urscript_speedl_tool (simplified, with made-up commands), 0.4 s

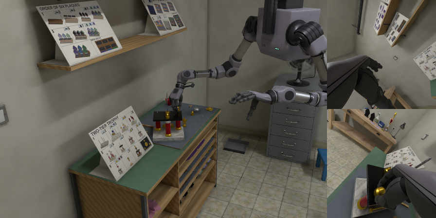R 65 785 1895, 0 100 -1, -56 -1 -83, 18, tips 14 30 124, 22 64 126, 5 62 125, -12 42 56, -28 40 51. L 331 548 1282, -71 65 -26, 68 73 -1, 96, tips 15 12 123, 26 -105 124, 5 -106 125, -16 -106 122, -40 -102 103. Base. Camera 975, -2 38 92, 100 4 0

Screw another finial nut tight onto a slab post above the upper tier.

right: speedl(in_tool([-0.001, 0.001, 0.013, 0.00, 0.00, 0.00]), a=5)
right: rq_move(246)
right: set_thumb([0.000, 0.000, 0.000])
right: set_index([0.000, -0.002, -0.002])
right: set_middle([0.000, 0.000, 0.000])
right: set_ring([0.000, 0.000, 0.000])
right: set_little([-0.001, 0.000, -0.002])
left: speedl(in_tool([0.000, 0.000, 0.000, 0.00, 0.00, 0.00]), a=5)
left: rq_move(0)
left: set_thumb([0.000, 0.000, 0.000])
left: set_index([0.000, 0.000, 0.000])
left: set_middle([0.000, 0.000, 0.000])
left: set_ring([0.000, 0.000, 0.000])
left: set_little([0.000, 0.000, 0.000])
set_base([0.000, 0.000, 0.000])
